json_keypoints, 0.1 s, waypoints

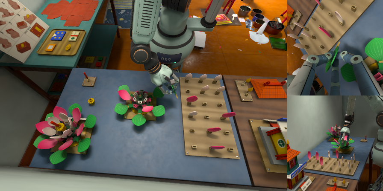R 332 1 117, 9 58 -81, 19 -81 -56, 0, tips 0 -9 147, 6 4 145, -7 4 145. Base. Camera 687 -99 652, -50 -5 -86, -7 100 -1
{"arm": {"points": [321.5, -68.0, 214.8, 330.1, 9.7, 123.1, 334.0, -6.9, 111.7], "thumb": [0.0, -9.1, 147.0], "index": [6.2, 3.8, 145.3], "middle": [-7.2, 4.3, 145.5]}, "base": [0.0, 0.0, 0.000]}

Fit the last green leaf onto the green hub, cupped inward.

{"arm": {"points": [290.4, -101.4, 198.3, 315.3, -14.9, 118.2, 315.8, -30.4, 104.4], "thumb": [0.0, 2.6, 140.8], "index": [2.6, -4.3, 141.4], "middle": [-4.6, -2.6, 142.5]}, "base": [-0.3, -0.1, 0.001]}
